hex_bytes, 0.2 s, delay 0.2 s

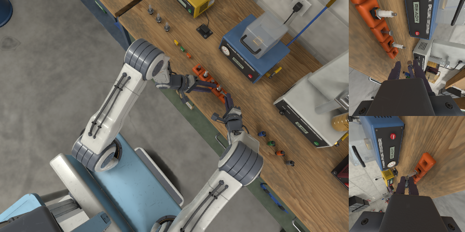R 251 983 308, 2 54 84, -35 79 -50, 8. L 175 976 349, 88 47 2, 45 -85 26, 31. Camera 1983, 1 98 22, 100 -1 0

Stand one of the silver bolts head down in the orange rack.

8127FC8447CF95049AFE786279580287C83FBBFB03
